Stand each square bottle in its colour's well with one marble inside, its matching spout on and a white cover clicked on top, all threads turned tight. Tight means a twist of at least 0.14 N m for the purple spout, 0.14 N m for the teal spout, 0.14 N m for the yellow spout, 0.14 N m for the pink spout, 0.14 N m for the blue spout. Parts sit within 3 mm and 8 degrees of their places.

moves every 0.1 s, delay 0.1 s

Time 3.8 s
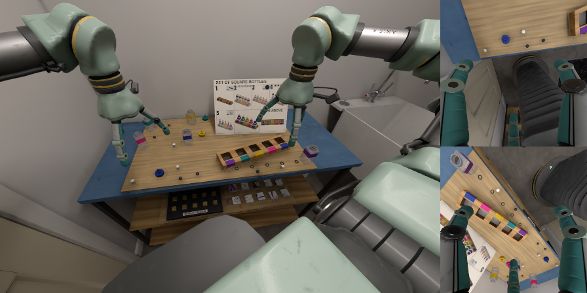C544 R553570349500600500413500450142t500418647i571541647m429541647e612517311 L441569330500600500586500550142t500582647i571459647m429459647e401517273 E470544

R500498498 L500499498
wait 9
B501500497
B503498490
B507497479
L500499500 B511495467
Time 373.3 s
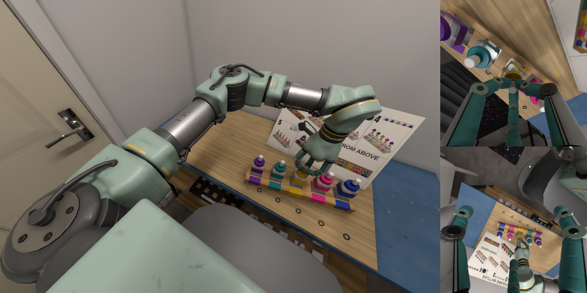C547 R583529251500600500416500554142t500418647i571541647m429541647e603481184 L574603322500600500565500576008t500511645i512494645m490495645e506542340 E532547

L498505500t502486493i478512485
Lt502486492m517507490
Lt502485492i478513485
Lt502485492
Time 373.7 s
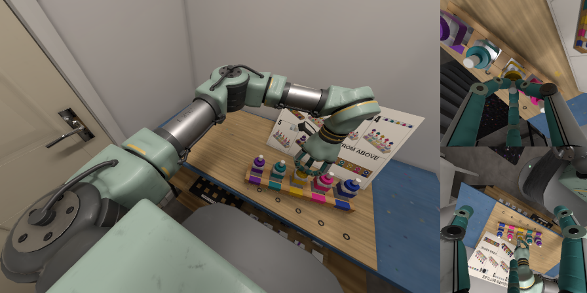C547 R583529251500600500416500554142t500418647i571541647m429541647e604481185 L574604322501600500565499576007t500511645i512494645m490495645e506542340 E532547

Lt502486492
Lt502486492
Lt501489494i483510489m513505493
L498503500t500496498i494504497m505502498
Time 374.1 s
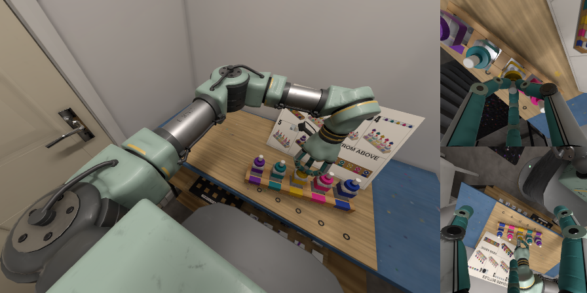C547 R583529251500600500416500554142t500418647i571541647m429541647e604481185 L574604322501600500565499576007t500511645i512494645m490495645e506542340 E532547

L498502500t500501500i501500500m499500500
Lt500502500i501499500m498499500
L498499500t500503500i502499500m497498500
L498490499t500504500i503498500m497498500
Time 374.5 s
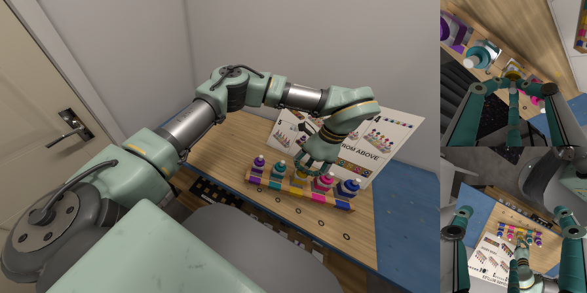C547 R583529251500600500416500554142t500418647i571541647m429541647e603481185 L574604322500600500565500576011t500513645i514493646m488494645e506542340 E532547

L498479499t500514501i512493501m487492501
L497469498t500517501i514492501m485491501
L496461496t500514501m487492501
L490451489i506496500
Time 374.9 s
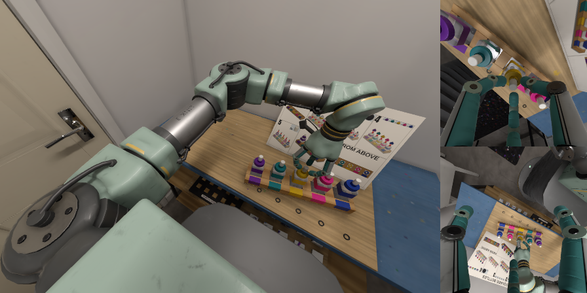C547 R583529251500600500416500554142t500418647i571541647m429541647e603481184 L574600322500600500565500576034t500525646i523487646m479488646e506540339 E532547

L484442481
L475437470t500501500i501499500
L468438461
L461447452
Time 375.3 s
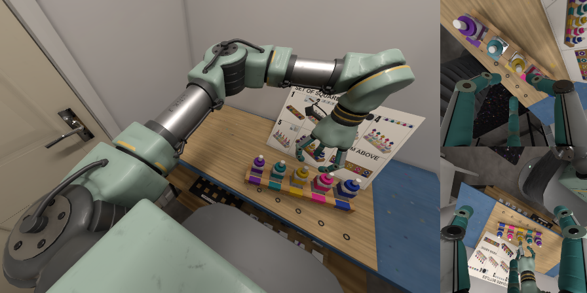C547 R583529251500600500416500554142t500418647i571541647m429541647e603481184 L569582316501600500565499576049t500533646i528484646m472484647e502525338 E532547

L458462449
L464486457
L473505468
L484513482
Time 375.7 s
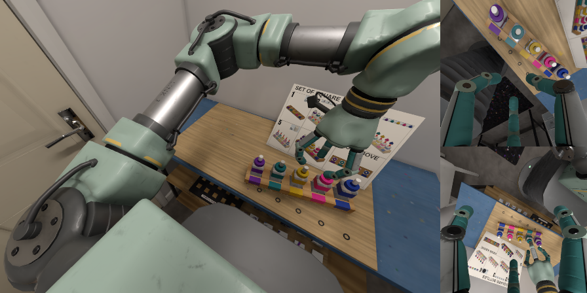C547 R583529251500600500416500554142t500418647i571541647m429541647e604481185 L558571302501600501565499576049t500533646i528484646m472484647e499520338 E532547

hold
hold
hold
hold
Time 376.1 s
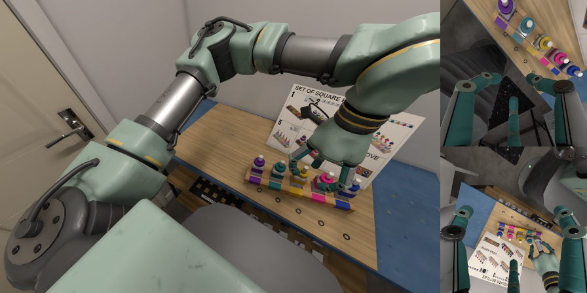C547 R583529251500600500416500554142t500418647i571541647m429541647e603481184 L556574298500600500565500576049t500533646i528484646m472484647e499522339 E532547

hold
hold
hold
hold
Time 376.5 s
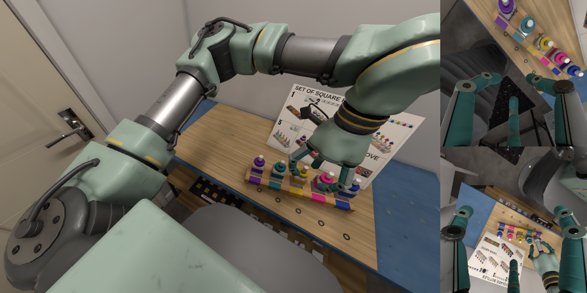C547 R583529251500600500416500554142t500418647i571541647m429541647e603481185 L556574298500600500565500576049t500533646i528484646m472484647e499522339 E532547

hold
hold
hold
hold
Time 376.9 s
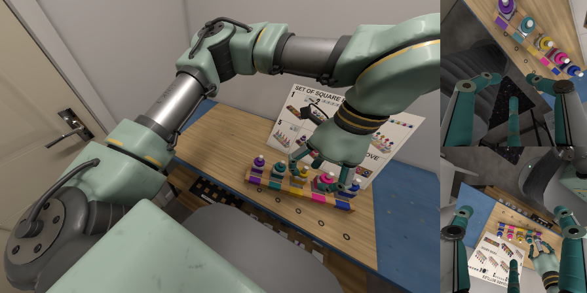C547 R583529251500600500416500554142t500418647i571541647m429541647e603481184 L556574298500600500565500576049t500533646i528484646m472484647e499522339 E532547

hold
hold
hold
hold
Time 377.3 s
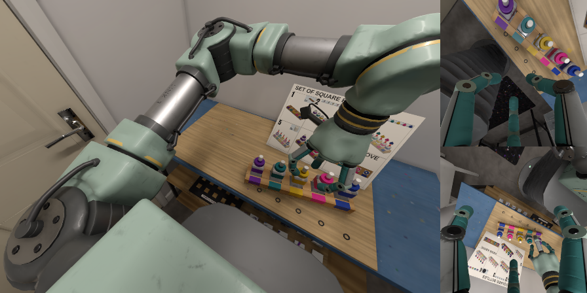C547 R583529251500600500416500554142t500418647i571541647m429541647e603481185 L556574298500600500565500576049t500533646i528484646m472484647e499522339 E532547

done
